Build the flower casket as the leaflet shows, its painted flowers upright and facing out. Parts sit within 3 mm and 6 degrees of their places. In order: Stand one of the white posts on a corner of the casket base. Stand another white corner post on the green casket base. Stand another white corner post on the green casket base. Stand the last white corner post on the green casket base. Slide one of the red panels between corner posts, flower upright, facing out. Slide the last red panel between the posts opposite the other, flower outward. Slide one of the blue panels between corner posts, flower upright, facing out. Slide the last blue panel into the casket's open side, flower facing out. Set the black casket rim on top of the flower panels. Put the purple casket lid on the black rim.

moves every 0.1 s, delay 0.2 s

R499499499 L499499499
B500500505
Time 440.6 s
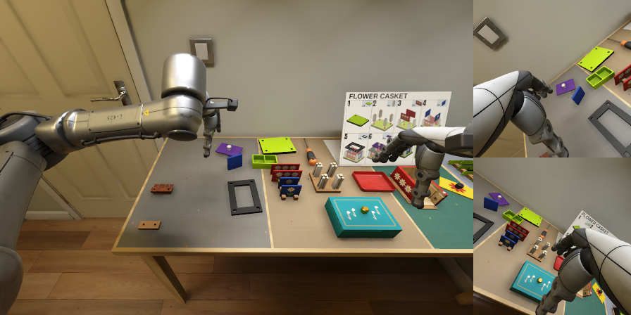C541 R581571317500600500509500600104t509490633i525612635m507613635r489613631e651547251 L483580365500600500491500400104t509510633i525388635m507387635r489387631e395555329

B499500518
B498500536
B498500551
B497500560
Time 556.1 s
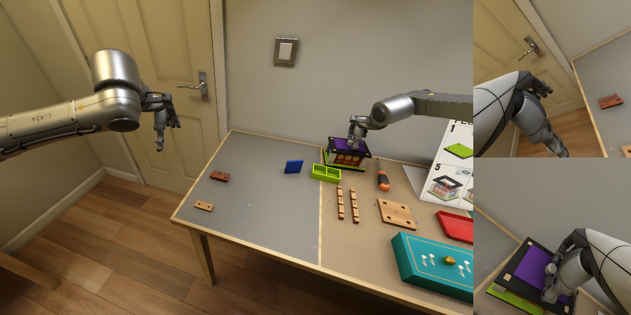C541 R617616405500600500527500596019t516526622i518576624m507548572r489545564e625534300 L449580372500600500491500400104t509510633i525388635m507387635r489387631e368552308

Rm500499506r500499505
R499493499
R499483498
R498471495
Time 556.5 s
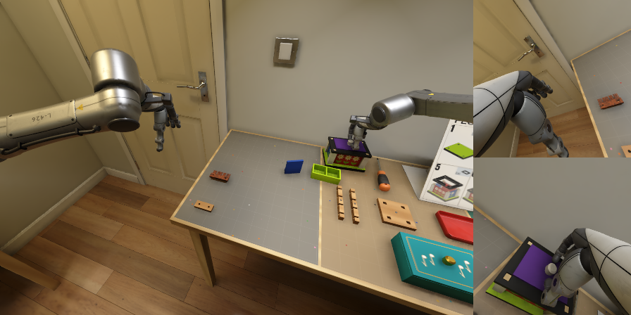C541 R617615405501600500527500596021t516525622i518576624m507547579r489544571e625534300 L449580372500600500491500400104t509510633i525388635m507387635r489387631e368552308

R497462491m500500501
R494458485
R493459479
R491461475
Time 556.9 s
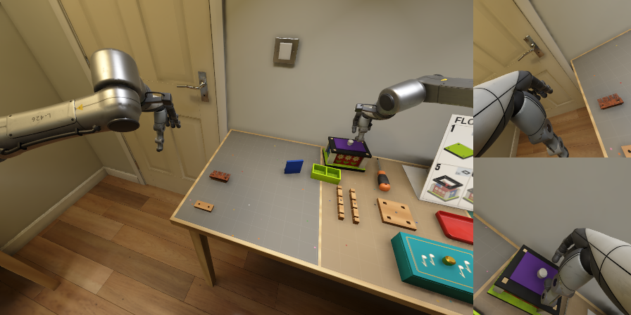C541 R616600402501600501527499596021t516525622i518576624m507547580r489544571e627526294 L449580372500600500491500400104t509510633i525388635m507387635r489387631e368552308

R491463474
R492469476
R493477481499500501500
R495485488
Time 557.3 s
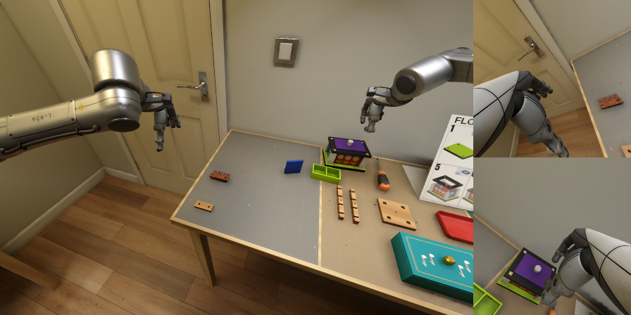C541 R612584391501600501527499596021t516525622i518576624m507547580r489544571e631516285 L449580372500600500491500400104t509510633i525388635m507387635r489387631e368552308

hold
R499498498499500500500
hold
hold
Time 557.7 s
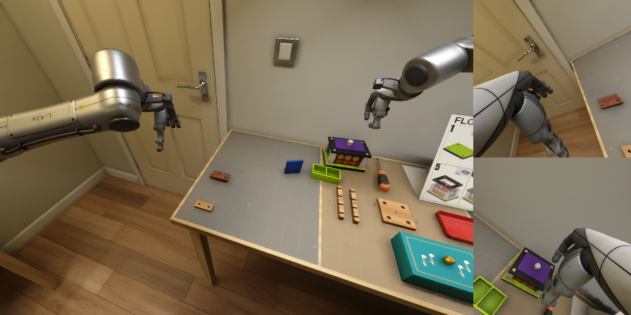C541 R611582389500600500527500596021t516525622i518576624m507547580r489544571e632515283 L449580372500600500491500400104t509510633i525388635m507387635r489387631e368552308

hold
hold
hold
hold
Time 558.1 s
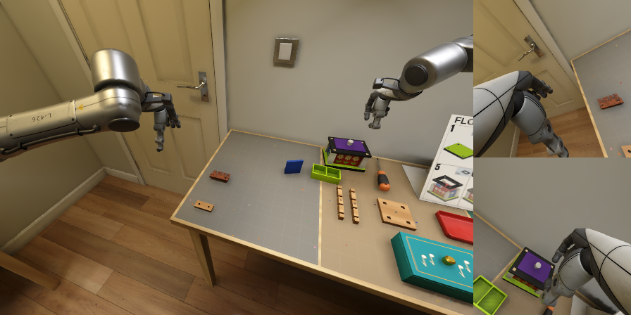C541 R611582389500600500527500596021t516525622i518576624m507547580r489544571e632515283 L449580372500600500491500400104t509510633i525388635m507387635r489387631e368552308

hold
hold
hold
hold
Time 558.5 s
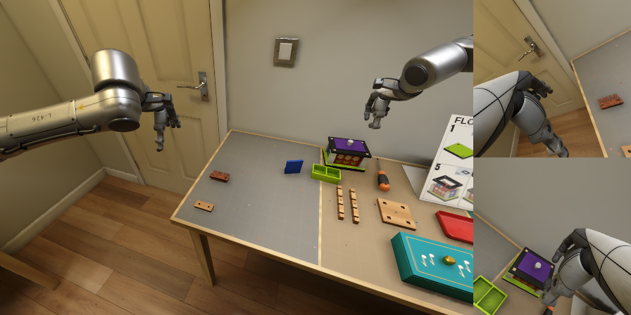C541 R611582389500600500527500596021t516525622i518576624m507547580r489544571e632515283 L449580372500600500491500400104t509510633i525388635m507387635r489387631e368552308

done
